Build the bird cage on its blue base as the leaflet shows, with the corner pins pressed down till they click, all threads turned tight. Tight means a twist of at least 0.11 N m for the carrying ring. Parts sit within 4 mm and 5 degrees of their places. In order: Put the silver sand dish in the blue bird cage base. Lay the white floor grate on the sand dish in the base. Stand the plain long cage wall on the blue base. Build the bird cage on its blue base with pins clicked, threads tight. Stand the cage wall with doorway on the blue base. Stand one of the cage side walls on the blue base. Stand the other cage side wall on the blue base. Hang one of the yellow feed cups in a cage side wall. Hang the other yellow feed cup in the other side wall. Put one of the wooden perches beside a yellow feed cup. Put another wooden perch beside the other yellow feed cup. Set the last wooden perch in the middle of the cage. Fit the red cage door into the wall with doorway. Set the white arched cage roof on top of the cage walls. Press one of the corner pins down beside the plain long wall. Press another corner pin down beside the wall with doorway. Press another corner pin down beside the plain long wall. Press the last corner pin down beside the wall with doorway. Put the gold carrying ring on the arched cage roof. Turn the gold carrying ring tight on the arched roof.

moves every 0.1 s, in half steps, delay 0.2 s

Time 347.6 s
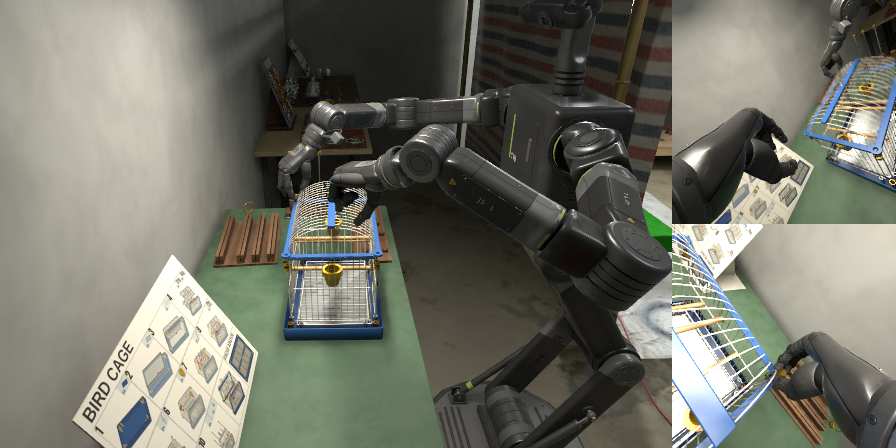C526 R470626556500600502409500458007t516536625i524556625m507558626r490543556l478541551e549587620 L504592454473594522573534441017t515476625i515431625m507457574r490460566l479461559e596587395

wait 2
Rt499509497i499496499m499494498
Rt500499500i500499500m500499500
Ri500501500m500501500
R504492501t500498500i500502500m501501499
Rt500499500i500503500m500501499
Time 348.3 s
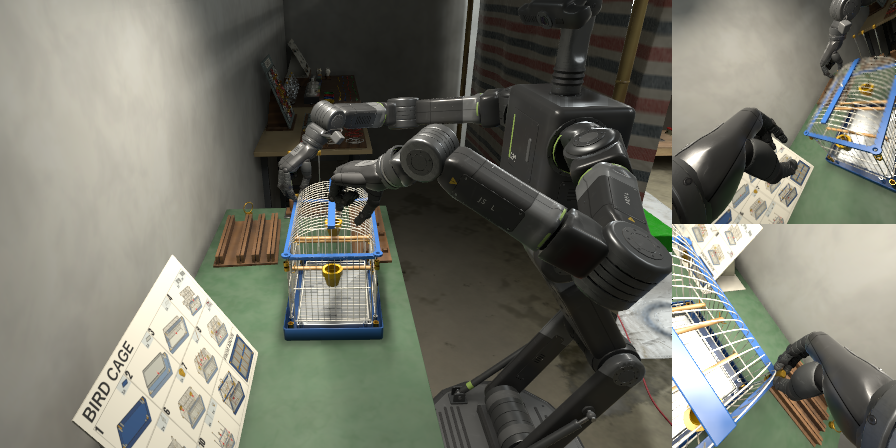C526 R470625556499600501409500458009t516534625i524557625m506560627r490543556l478541551e549587620 L504592454473594522573534441017t515476625i515431625m507457574r490460566l479461559e596587395

Rt500498500i500503500m500502499
Rt500497500i500504500m500503499r500500503l500500502
Rm500502499r500499504l500499503
Rm500500499r500498507l501497504
Rt499500500l501498505
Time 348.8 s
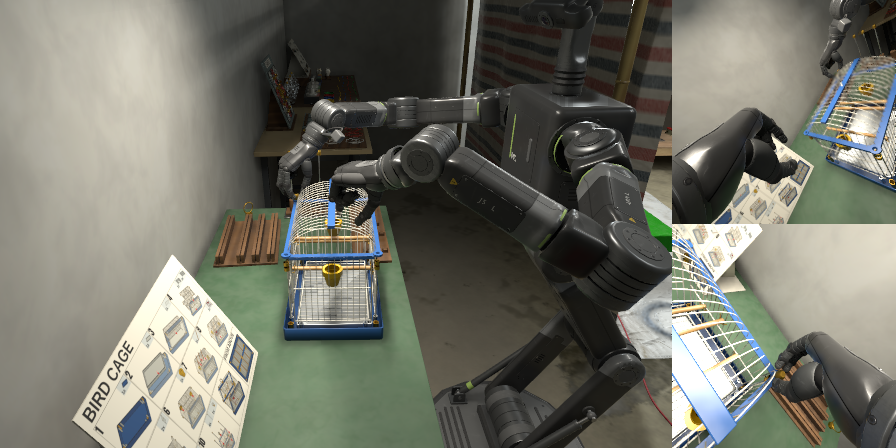C526 R470624556499600501409500458017t516531625i524562625m507564626r490542558l478541553e549587620 L504592454473594522573534441017t515476625i515431625m507457574r490460566l479461559e596587395

R501488503r500500504l500500503
R498468506r500500502l500500503
R495442507r500500502e496468499
R494418510e493454495
R496424509r500500502l501500501
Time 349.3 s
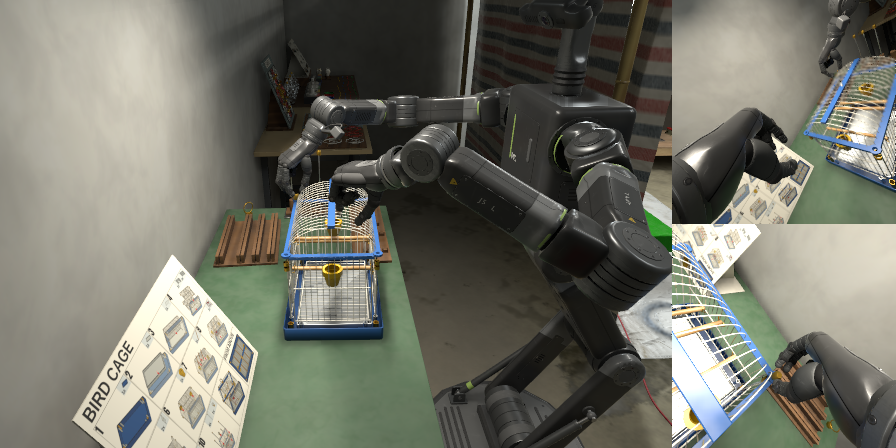C526 R469619556499600501409500458017t515531625i524563625m507563625r490541565l478539558e549584620 L504592454473594522573534441017t515476625i515431625m507457574r490460566l479461559e596587395

R500454506
hold
hold
hold
hold
hold
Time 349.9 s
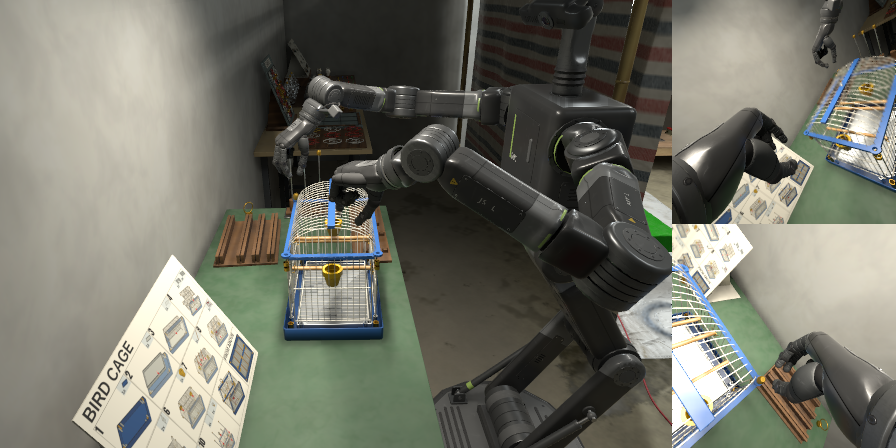C526 R469609557499600501409500458017t515531625i524563625m507563625r490541566l479539559e548579619 L504592454473594522573534441017t515476625i515431625m507457574r490460566l479461559e596587395

R508498546500504500500t500498500i499502500m499502500
R512500590500510500500t500493500i499507500m499506500
R516502620498514499500
R516500620498514499500m500504500
R515500615500512500500e546498563
R514500613500512500500
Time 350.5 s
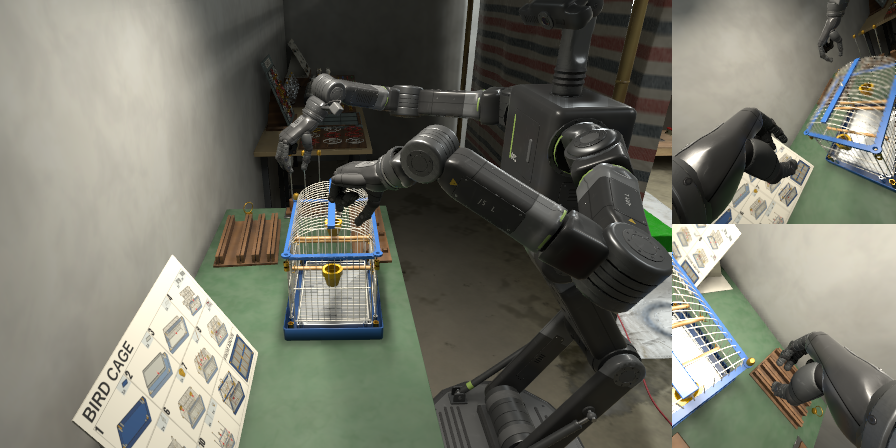C526 R471610574499600501407500464029t515525625i523569625m506569625r490541566l479539559e555580631 L504592454473594522573534441017t515476625i515431625m507457574r490460566l479461559e596587395

R514500613500514500500
R514502615498514499500
R514500615500514500500
R515500615500514500500
R516502613500514500500
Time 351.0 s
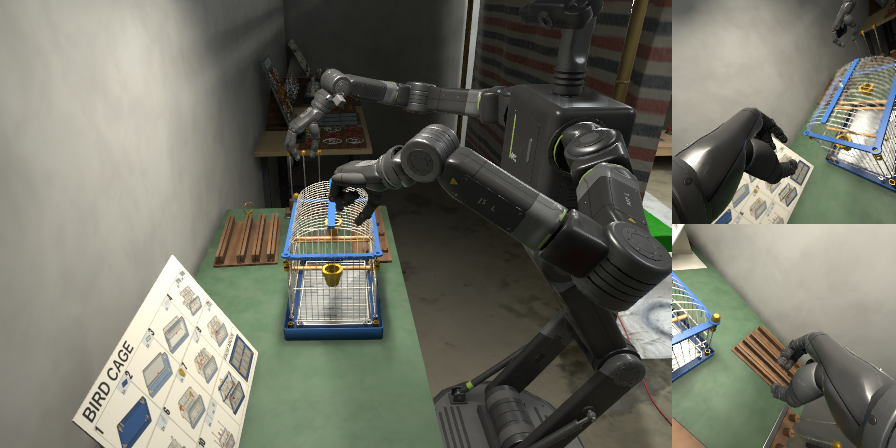C526 R474610602499600500403499475031t515524625i523569625m506569625r490541566l479539559e567581644 L504592454473594522573534441017t515476625i515431625m507457574r490460566l479461559e596587395

R515502615500514500500
R514500613500512500500e537494527
R514500613500512500500e534492524
R514500613500514500500e529492520
R514500613500514500500
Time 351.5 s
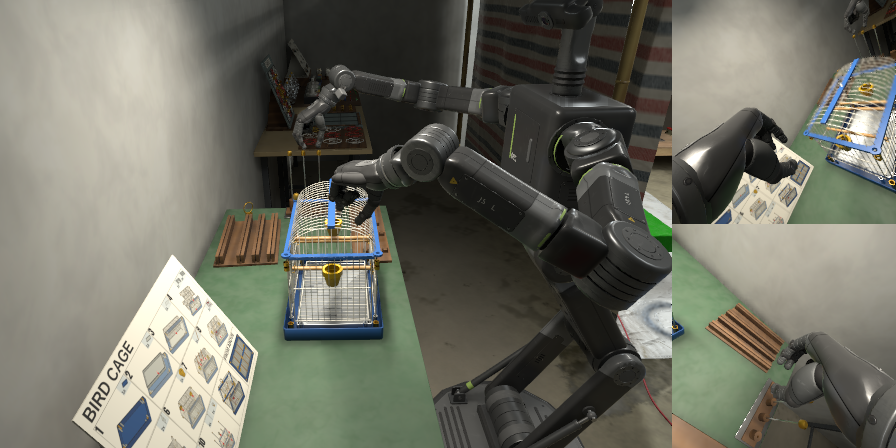C526 R477611630500600500401500486031t515524625i523569625m506569625r490541566l479539559e576580652 L504592454473594522573534441017t515476625i515431625m507457574r490460566l479461559e596587395

R514500613500514500500
R516500607500512500500
R512500569500508500500
R506498528
hold
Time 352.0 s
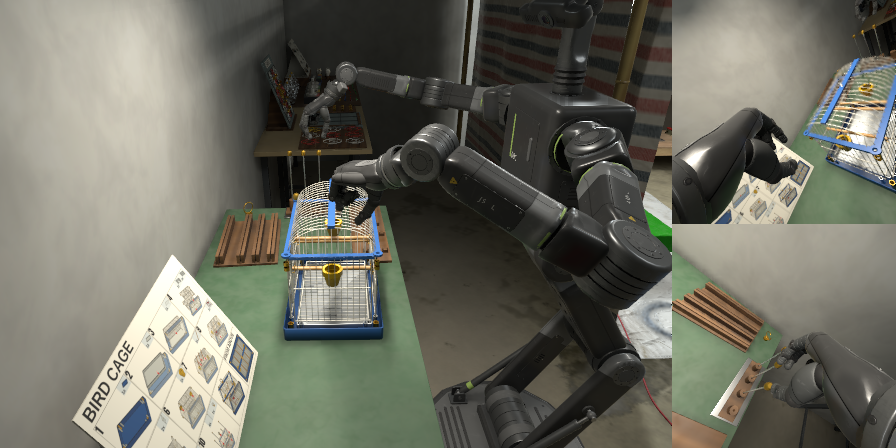C526 R481612658500600500400500497031t515524625i523569625m506569625r490541566l479539559e581580654 L504592454473594522573534441017t515476625i515431625m507457574r490460566l479461559e596587395

hold
hold
hold
hold
hold
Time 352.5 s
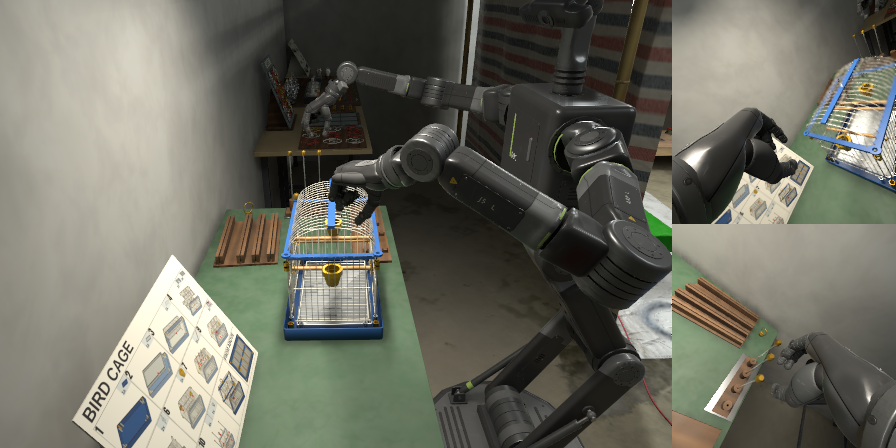C526 R481612659500600500400500498031t515524625i523569625m506569625r490541566l479539559e581580654 L504592454473594522573534441017t515476625i515431625m507457574r490460566l479461559e596587395

hold
R501496496
hold
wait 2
R504528491
R506556485500502500500
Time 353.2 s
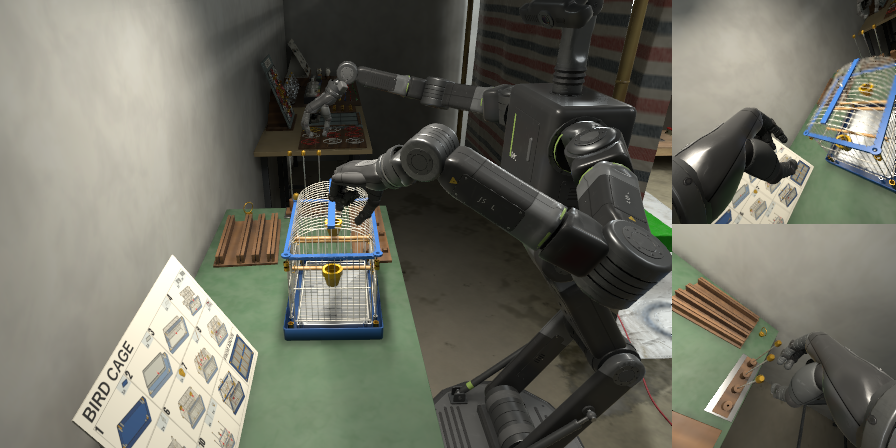C526 R481612659500600500400500498031t515524625i523569625m506569625r490541566l479539559e580580654 L504592454473594522573534441017t515476625i515431625m507457574r490460566l479461559e596587395

R506566483
R504552489
R503538493
R503528497
R503516499
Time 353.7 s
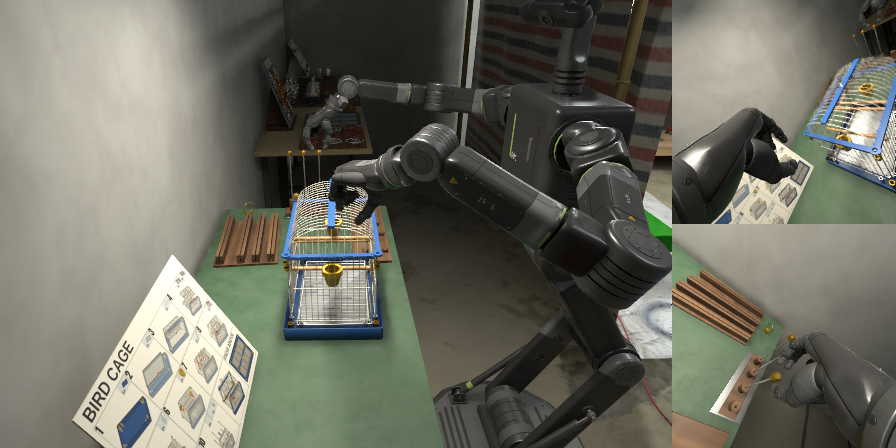C526 R481625656500600500400500499031t515524625i523569625m506569625r490541566l479539559e583584655 L504592454473594522573534441017t515476625i515431625m507457574r490460566l479461559e596587395

hold
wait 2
Rt500508500i500495500m500495500
hold
Rt500508499i500495500m500495500
Rt500506499i500495500m500495500
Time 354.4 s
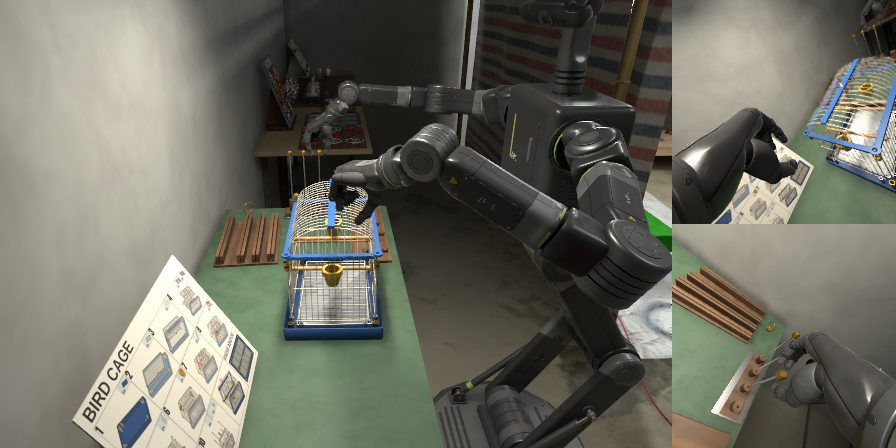C526 R481627656500600500400500499025t515527625i523567626m506567625r490541566l479539559e583585655 L504592454473594522573534441017t515476625i515431625m507457574r490460566l479461559e596587395

Rt500505500i500495500m500495500
Ri500495500m500495500
Rt500499500i500494500m500499500
Ri500495500
Ri500494500m500501500
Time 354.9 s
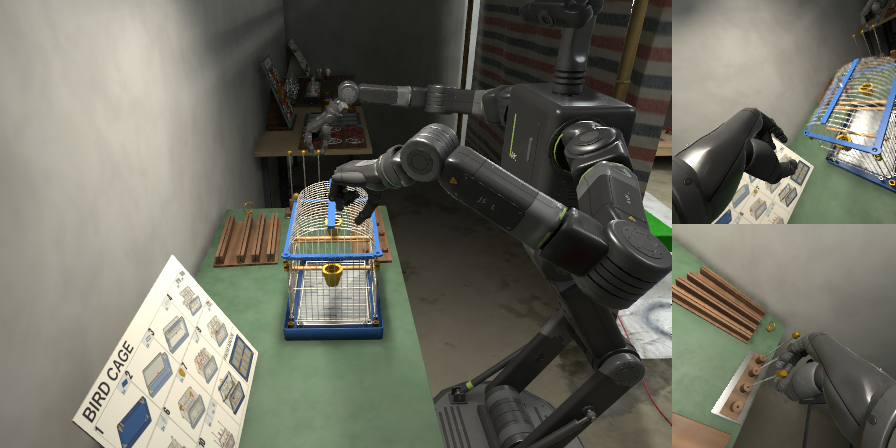C526 R481627656500600500400500499011t515534625i523560626m506561626r490541566l479539559e583585655 L504592454473594522573534441017t515476625i515431625m507457574r490460566l479461559e596587395

Rt501506499i500499499m500498499r500500499
Rt501512497i500498498m500495498r500500497l500500498
Rt501510497i499498498
Rt501509497i499496498m500494498r500500497l501500497
Rt501510497i499495498m500493497r500500497
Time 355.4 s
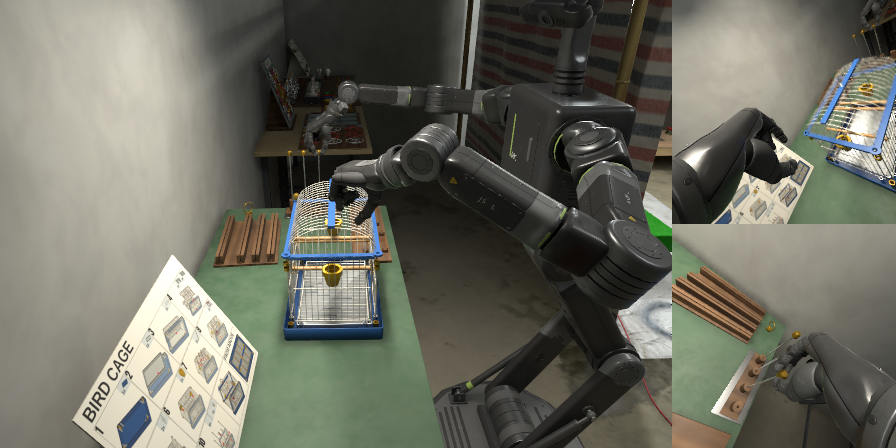C526 R481627656500600500400500499008t515536624i524556625m506561625r490541565l479539558e583585655 L504592454473594522573534441017t515476625i515431625m507457574r490460566l479461559e596587395

Rr500500497l501501498
Rt500511497r500500497l500500498
Ri499496499r500500497l500500498
R503494499l500500498
R503480499m499493497r500501497l500501498
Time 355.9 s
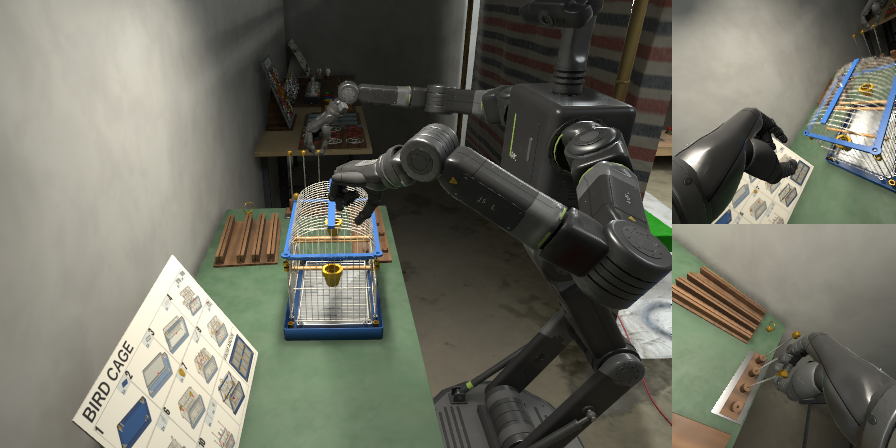C526 R481627656500600500400500499007t515536624i524555624m507561625r490540560l479539554e583585655 L504592454473594522573534441017t515476625i515431625m507457574r490460566l479461559e596587395

R503462499
R502434501e496474500
R503410499r499501498l500501499
R503392499
R503384497
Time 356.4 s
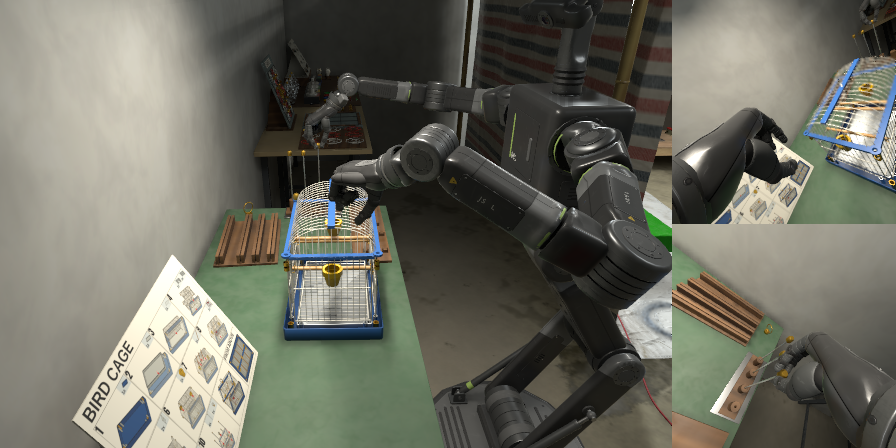C526 R481616656500600500400500499007t515536624i524555625m506561625r490542557l479541552e582581655 L504592454473594521573534441017t515476625i515431625m507457574r490460566l479461559e596587395

R503382499
R503378499
R501378498
R503378499
R503378499e468432466
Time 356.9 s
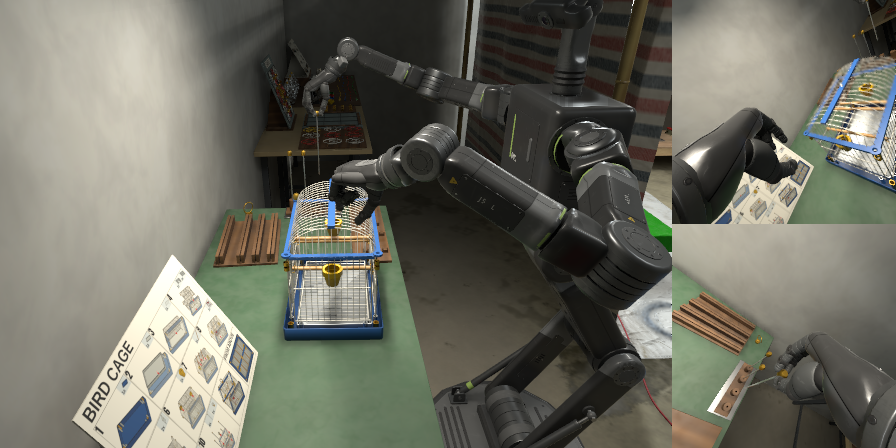C526 R481587656500600500400500499007t515536624i524555625m506561625r490542556l478541551e576571651 L504592454473594522573534441017t515476625i515431625m507457574r490460566l479461559e596587395

R503384499
R503422497
R503468497
hold
R503498503502500501500
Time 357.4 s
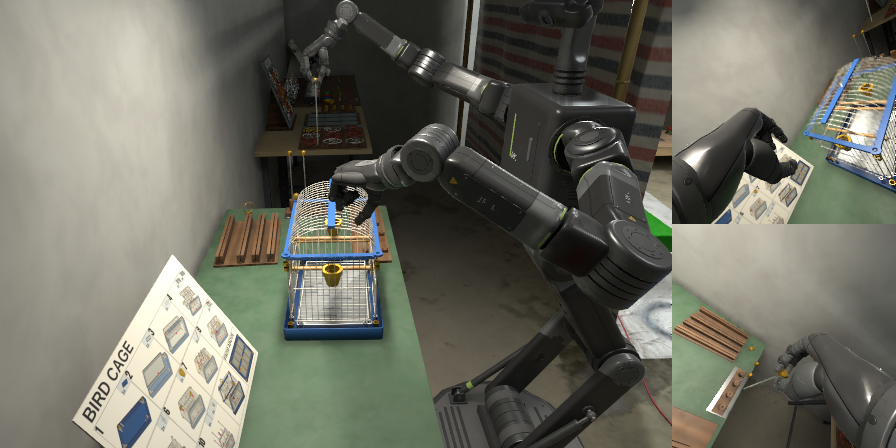C526 R481566655500600500400500499007t515536624i524555625m506561625r490542556l478541551e570558644 L504592454473594522573534441017t515476625i515431625m507457574r490460566l479461559e596586395

R504498501
hold
hold
hold
B498502500
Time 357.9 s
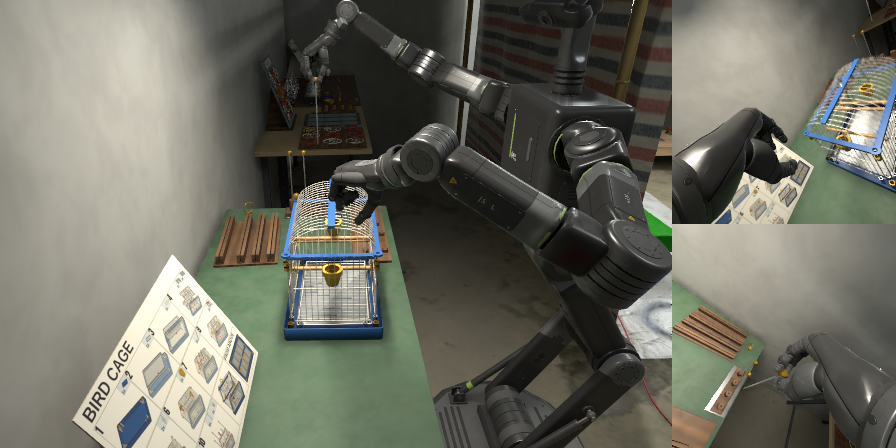C526 R481566656500600500400500499007t515536624i524555625m506561625r490542556l478541551e570558645 L504592454473594522573534441017t515476625i515431625m507457574r490460566l479461559e596586395

B491508500
Rt499511496i499497499m500492497r500501500 B481516500
B471523499
B464530499
B457536500
